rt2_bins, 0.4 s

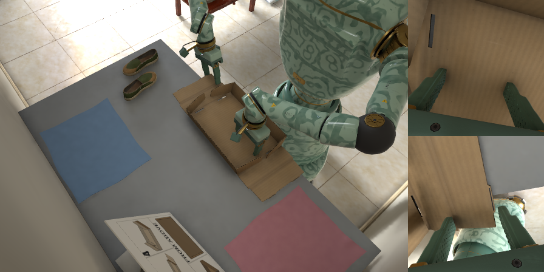R 410 -199 8, 1 34 -94, -3 -94 -34, 60. L 491 94 15, 0 0 -100, -2 -100 0, 80. Base. Camera 941 429 926, -33 -41 -85, -80 60 2

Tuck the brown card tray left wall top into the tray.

0 128 131 128 128 128 128 116 128 128 128 128 128 128 70 128 128 128
